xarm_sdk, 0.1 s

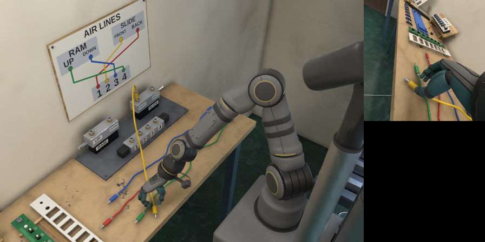R 393 201 890, -9 8 -99, 64 77 0, 24, tips 13 22 104, 18 58 105, 4 58 105. Base. Camera -116 695 1900, 46 -57 -68, -78 -62 0
arm.set_servo_cartesian([393.3, 201.2, 890.2, -180.0, -7.0, 140.3])
arm.set_gripper_position(248)
arm.move_thumb(12.7, 21.8, 104.1)
arm.move_index(17.9, 57.8, 104.9)
arm.move_middle(3.9, 58.1, 105.3)
base.move(0.0, 0.0, 0.0)

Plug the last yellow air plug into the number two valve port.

arm.set_servo_cartesian([387.7, 202.7, 867.6, -180.0, -6.9, 140.1])
arm.set_gripper_position(109)
arm.move_thumb(13.2, 27.5, 102.6)
arm.move_index(17.9, 54.2, 104.8)
arm.move_middle(3.8, 55.7, 104.3)
base.move(0.0, -0.1, 0.0)
